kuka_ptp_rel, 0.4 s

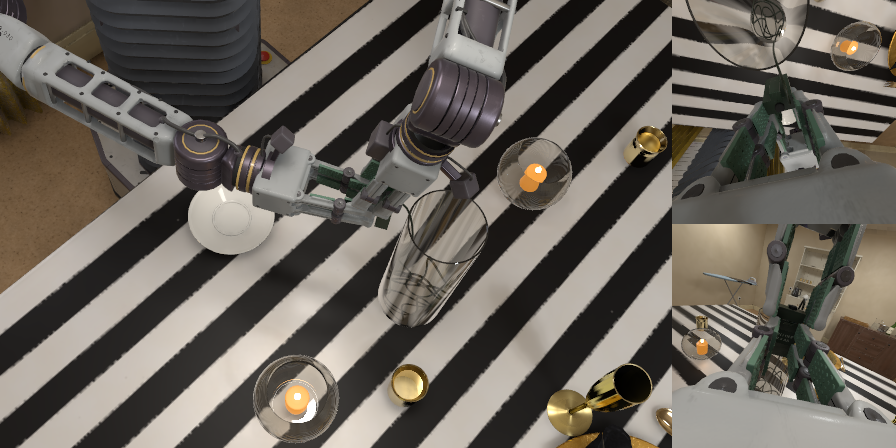R joints 69 1 -78 63 -31 14 -83, 665 327 298, 27 96 -2, 96 -27 -1, 22. L joints -54 141 46 66 135 -86 87, 668 339 344, -8 -21 -98, 96 -29 -1, 33. Torso joints 324. Camera 1092 209 1162, -41 8 -91, 2 100 8

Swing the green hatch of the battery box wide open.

R: PTP_REL {A1 -0.02, A2 -0.73, A3 0.22, A4 -0.98, A5 -0.04, A6 0.30, A7 -0.21}
L: GRIP(23.2)
